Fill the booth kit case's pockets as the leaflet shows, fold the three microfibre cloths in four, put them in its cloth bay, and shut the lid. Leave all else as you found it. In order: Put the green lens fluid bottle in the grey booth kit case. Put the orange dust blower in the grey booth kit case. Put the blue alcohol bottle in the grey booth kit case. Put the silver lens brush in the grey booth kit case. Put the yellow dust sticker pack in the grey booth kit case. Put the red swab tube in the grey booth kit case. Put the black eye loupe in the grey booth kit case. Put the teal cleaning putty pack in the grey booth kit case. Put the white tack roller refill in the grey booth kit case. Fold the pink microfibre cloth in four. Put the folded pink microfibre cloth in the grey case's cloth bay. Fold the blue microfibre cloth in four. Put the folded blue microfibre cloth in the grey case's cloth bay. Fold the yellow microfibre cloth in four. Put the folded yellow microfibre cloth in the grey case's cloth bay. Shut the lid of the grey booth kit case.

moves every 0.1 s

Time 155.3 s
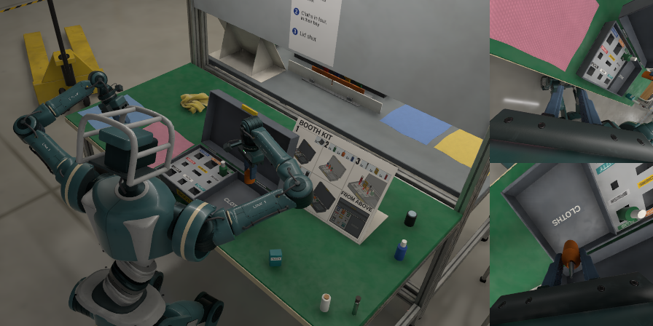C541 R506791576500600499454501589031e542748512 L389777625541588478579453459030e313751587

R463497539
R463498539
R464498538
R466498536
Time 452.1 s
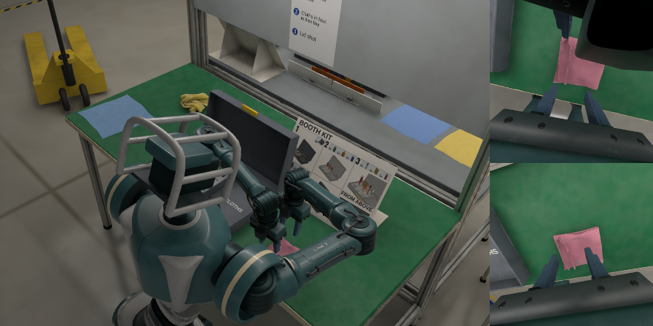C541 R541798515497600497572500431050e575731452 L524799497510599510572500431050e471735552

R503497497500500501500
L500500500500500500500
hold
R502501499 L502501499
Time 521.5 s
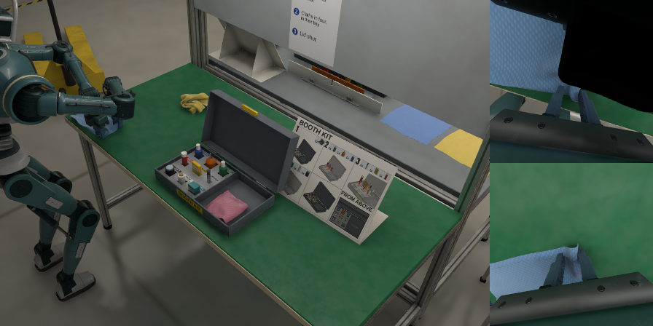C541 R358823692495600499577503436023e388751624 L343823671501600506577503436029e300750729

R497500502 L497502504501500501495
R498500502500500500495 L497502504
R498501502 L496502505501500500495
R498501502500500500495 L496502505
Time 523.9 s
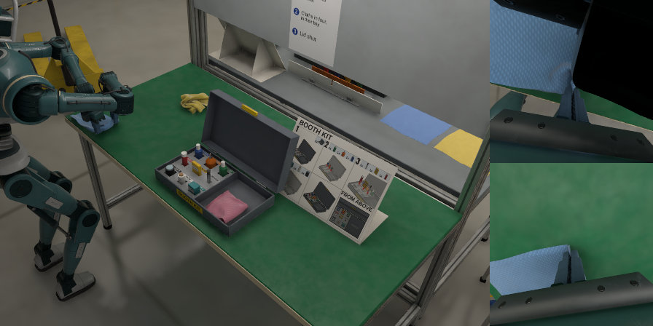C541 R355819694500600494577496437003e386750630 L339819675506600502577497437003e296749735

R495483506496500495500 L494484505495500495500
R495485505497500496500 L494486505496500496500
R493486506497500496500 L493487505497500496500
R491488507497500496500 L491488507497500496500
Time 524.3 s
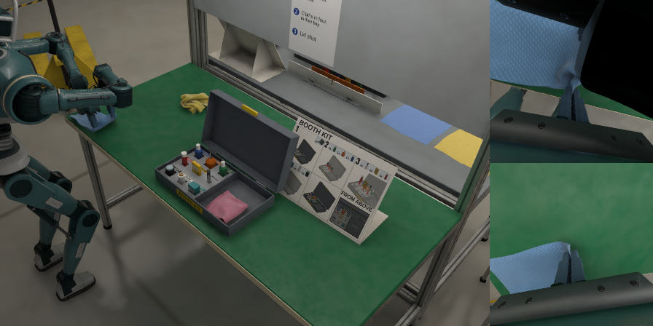C541 R352812697506599490577489437003e384746636 L336813677513599497577488437003e291746742

R491489508496500496500 L491489507497501497500
R490490509496500496500 L490490508496501497500
R489491510497500496500 L489491509496500496500
R488493510497500496500 L487493510497500496500
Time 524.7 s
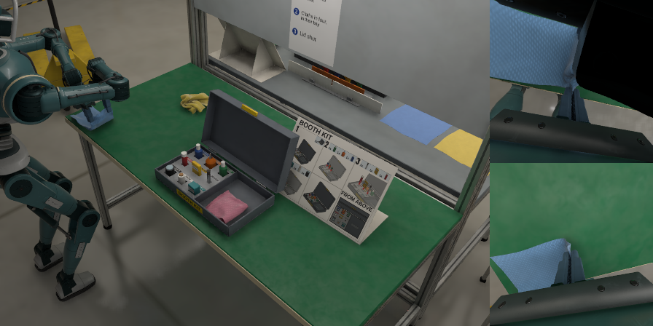C541 R348808701512598485576481438003e380744644 L332809681518598492576481438003e283744748

R488495510497500496500 L487495510497500497500
R492497507 L492498506498500498500
L497500502
R500500500500500500500
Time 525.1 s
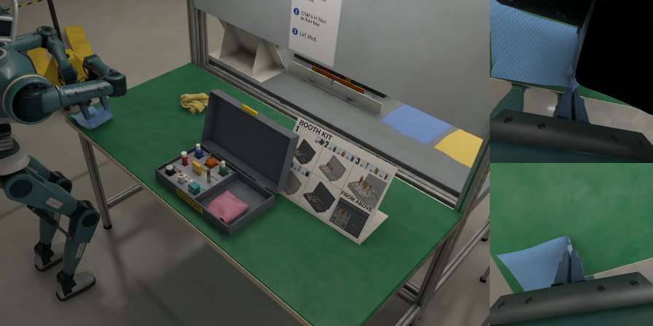C541 R345807703514597483575478438003e377743649 L329808683521597490575478438003e278744752

L500500500
hold
R499500501 L499500501
R495499505499500498500 L494499504498500499500
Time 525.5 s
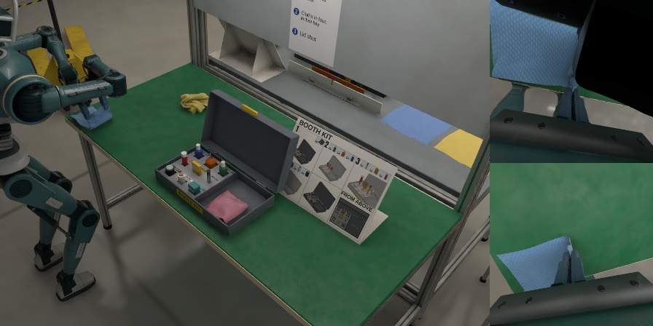C541 R345807703515597483575478438003e377743650 L329808683521597490575478438003e277744752

R489498509497500497500 L489498509497500497500
R486499512496500496500 L486499512496500496500
R486500512497500496500 L485501512497500496500
R486502511497500496500 L486502511497500496500
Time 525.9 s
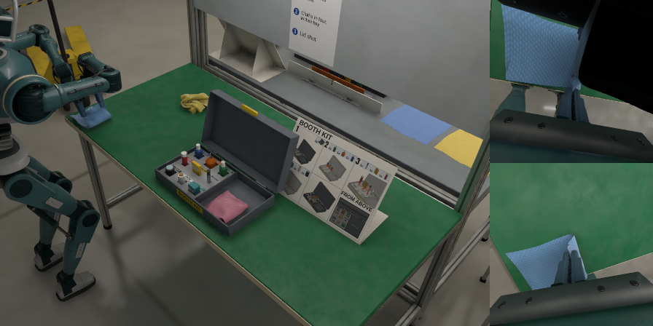C541 R339807708520595478574470439003e370743657 L323808688526595486574470439003e267745757

R486503511497500496500 L487503510497500496500
R487505510497500496500 L487505510496500496500
R488506509497499496500 L488506510496500496500
R490507509497499496500 L489508509497500497500
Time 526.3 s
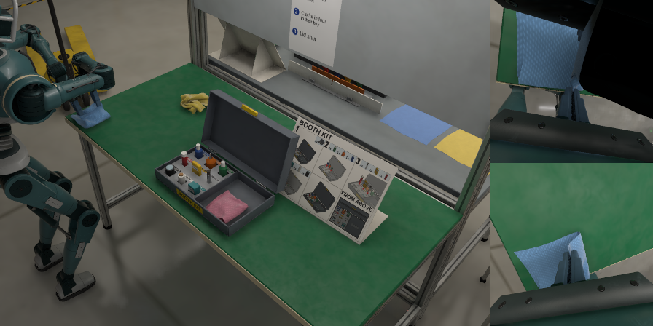C541 R334809712526593474572463441003e362744664 L318810693532593481572463441003e255746761

R490509508497500496500 L490509508497500497500
R491510507497500496500 L491510507497500496500
R492511507497500496500 L492511506496500496500e477503502
R493512506497500496500 L493512505496500496500
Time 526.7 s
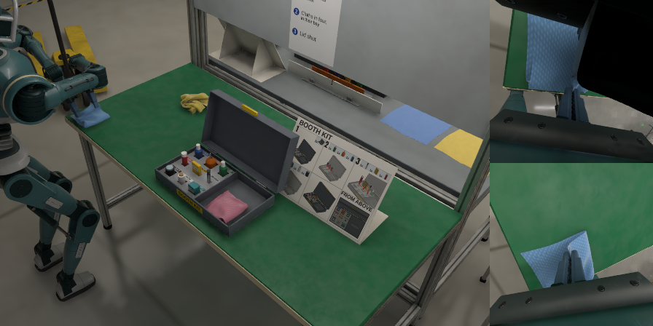C541 R331813715531590469569457443003e353746669 L314814695537590476569456443003e245748762

R494513505497500496500 L494513505497500496500
R495515504497500496500 L494515505497500496500
R495514504497500496500 L495515504497500496500
R497509503 L497510502
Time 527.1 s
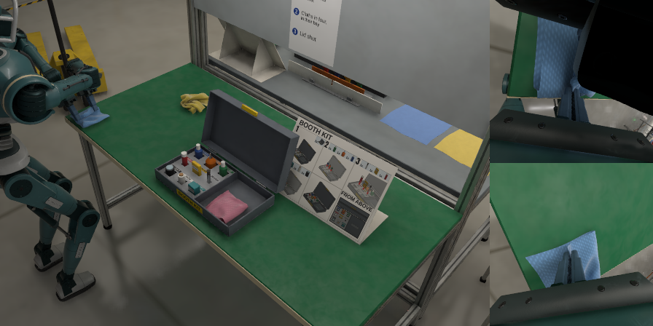C541 R328819717536587465567450445003e344749673 L312820697542587473567450445003e237751762

R499503501
L500500500
hold
hold
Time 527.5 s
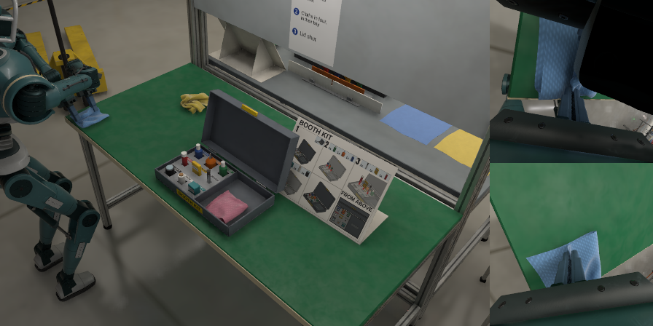C541 R328819717536587465567450445003e343750673 L312820697542587473567450445003e236751761

R500499501501500501510 L500499500501500501510
R500498501502500503500 L500498500502500503500
R500498500503500504500 L500498501503500504500
R500498500503500504506 L500498501503500504506
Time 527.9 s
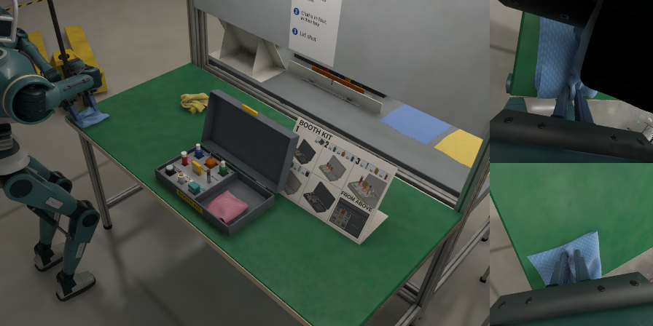C541 R328819717532589468569455443017e346749672 L312819697538589476569455443017e238751762

R499498501503500504500 L500498501503500504500
R499498501503500504503 L499498501503500504503
R497499503505500505500 L497499503505500506500
R494500505506500507503 L494500504506500507503
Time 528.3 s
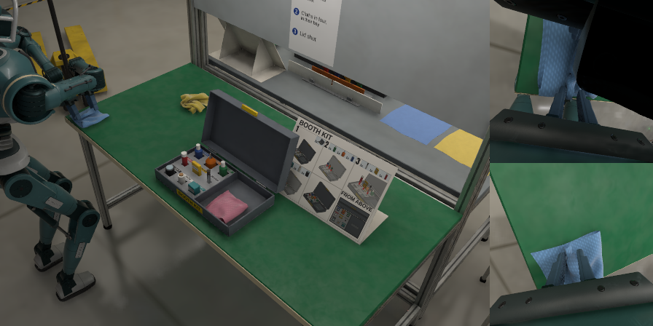C541 R327818718526593474572463441025e350749670 L311819698532593481572463441025e242749762

R493501506507500509500 L493501506507500508500
R493501506507500509503 L492501506507500509503
R493501506507501509500 L493501506507500509500
R493501506507501508500 L493501506507500509500
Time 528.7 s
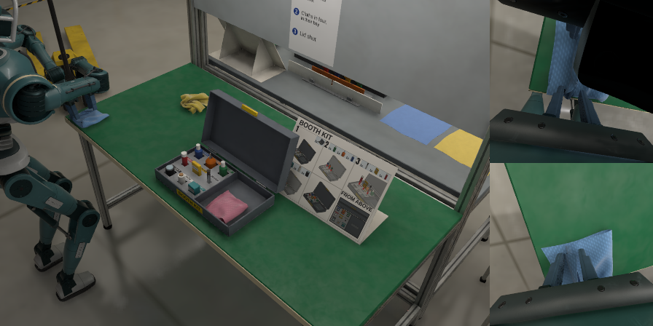C541 R325819720515597482575477438028e354750667 L308819700522597489575476438028e248748762

R492500507507500507500 L492501507507500508500
R492500507506500507500 L491500507506500507500
R491501507505500507500 L491500507505500506500
R492501507505500506503 L492501507505500506503
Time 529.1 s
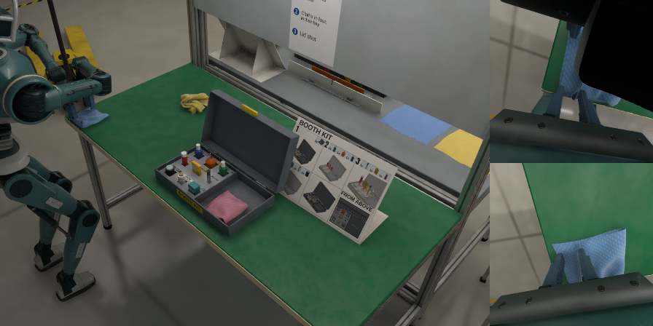C541 R321819723504600491577491437028e357751665 L304819704510599498577491437028e252746761

R492501507505500506500 L492501507505500506500e509494499
R492500507505500506500 L492500507505500506500
R492500507504500505500 L492500506504500505500
R492500507503500503500 L493501506503500504500
